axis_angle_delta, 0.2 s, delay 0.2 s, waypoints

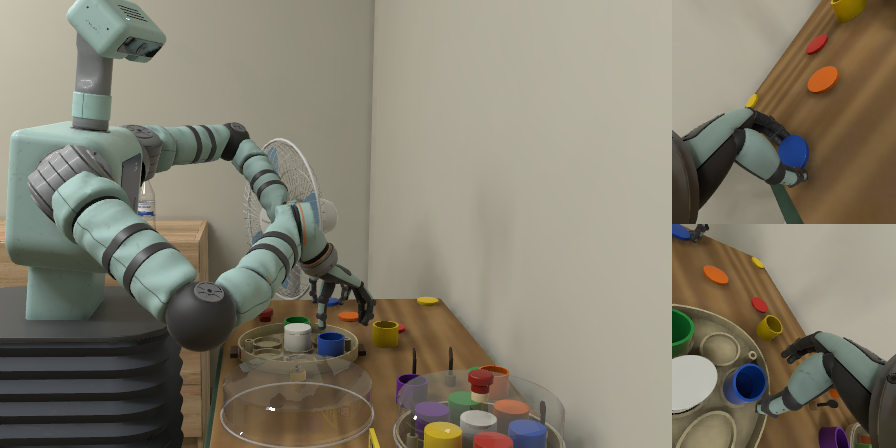R 477 -119 929, 0 1 -100, 93 37 0, 66, tips 13 0 104, 17 78 105, 4 78 105. L 481 232 867, 0 0 -100, -98 19 0, 44, tips 12 -9 105, 18 -66 105, 3 -65 105. Base. Camera 348 -1365 1330, 9 98 -18, 100 -9 2

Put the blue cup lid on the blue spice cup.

right position: 7.9 -5.2 1.8; rotation: -0.12 0.02 -0.99 4.1; gripper: 6.6; thumb: 0.0 -0.1 0.0; index: 0.0 0.0 0.0; middle: -0.1 0.0 0.0
left position: -0.2 -2.1 1.9; rotation: 0.19 0.98 -0.09 0.3; gripper: 2.7; thumb: 0.1 -1.4 -0.1; index: 0.0 0.9 -0.1; middle: 0.0 0.3 0.0
base: 0.1 0.0 0.0
